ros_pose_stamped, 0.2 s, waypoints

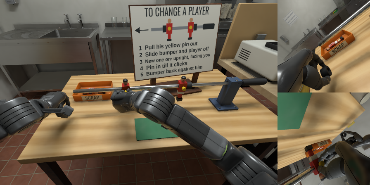R 587 67 127, 99 13 -10, -16 81 -57, 5, tips 16 35 124, 24 56 126, 6 54 125, -10 43 56, -22 42 51. L 553 308 60, 36 5 -93, -92 -11 -37, 14, tips 15 -27 124, 16 -66 125, 7 -45 62, -10 -42 56, -22 -41 51. Camera 162 4 437, 81 2 -58, 3 -100 0
right_pose: {position: {x: 0.5873, y: 0.0674, z: 0.1273}, orientation: {x: -0.268, y: 0.690, z: -0.159, w: 0.653}}
right_gripper: {position: 0.0055}
right_thumb: {thumb_x: 0.0155, thumb_y: 0.0349, thumb_z: 0.1244}
right_index: {index_x: 0.0244, index_y: 0.0563, index_z: 0.1258}
right_middle: {middle_x: 0.0063, middle_y: 0.0544, middle_z: 0.1246}
right_ring: {ring_x: -0.0101, ring_y: 0.0430, ring_z: 0.0558}
right_little: {little_x: -0.0220, little_y: 0.0421, little_z: 0.0511}
left_pose: {position: {x: 0.5534, y: 0.3079, z: 0.0602}, orientation: {x: -0.734, y: 0.652, z: -0.122, w: 0.142}}
left_gripper: {position: 0.0138}
left_thumb: {thumb_x: 0.0151, thumb_y: -0.0269, thumb_z: 0.1241}
left_index: {index_x: 0.0156, index_y: -0.0662, index_z: 0.1250}
left_middle: {middle_x: 0.0068, middle_y: -0.0452, middle_z: 0.0622}
left_ring: {ring_x: -0.0104, ring_y: -0.0421, ring_z: 0.0559}
left_little: {little_x: -0.0221, little_y: -0.0414, little_z: 0.0508}

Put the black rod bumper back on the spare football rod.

right_pose: {position: {x: 0.5984, y: 0.0663, z: 0.1268}, orientation: {x: -0.265, y: 0.688, z: -0.164, w: 0.655}}
right_gripper: {position: 0.0000}
right_thumb: {thumb_x: 0.0188, thumb_y: 0.0566, thumb_z: 0.1163}
right_index: {index_x: 0.0203, index_y: 0.0393, index_z: 0.1179}
right_middle: {middle_x: 0.0060, middle_y: 0.0481, middle_z: 0.1221}
right_ring: {ring_x: -0.0103, ring_y: 0.0433, ring_z: 0.0556}
right_little: {little_x: -0.0217, little_y: 0.0421, little_z: 0.0511}
left_pose: {position: {x: 0.5776, y: 0.3085, z: 0.1048}, orientation: {x: -0.718, y: 0.637, z: -0.183, w: 0.210}}
left_gripper: {position: 0.0001}
left_thumb: {thumb_x: 0.0163, thumb_y: -0.0427, thumb_z: 0.1202}
left_index: {index_x: 0.0176, index_y: -0.0510, index_z: 0.1208}
left_middle: {middle_x: 0.0068, middle_y: -0.0444, middle_z: 0.0628}
left_ring: {ring_x: -0.0102, ring_y: -0.0420, ring_z: 0.0561}
left_little: {little_x: -0.0216, little_y: -0.0415, little_z: 0.0511}
